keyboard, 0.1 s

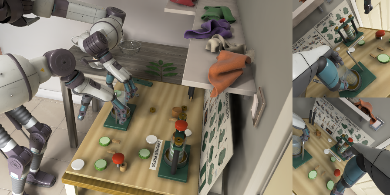R -125 612 723, 0 100 0, 100 0 4, 119, tips 21 -14 152, 30 130 154, 6 130 154. L -78 701 985, 5 100 2, -92 4 38, 58, tips 21 -17 153, 34 -96 155, 9 -96 155. Base. Camera 841, 3 58 81, 100 -6 0

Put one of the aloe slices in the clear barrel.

L> z5 thumb 0 -1 0
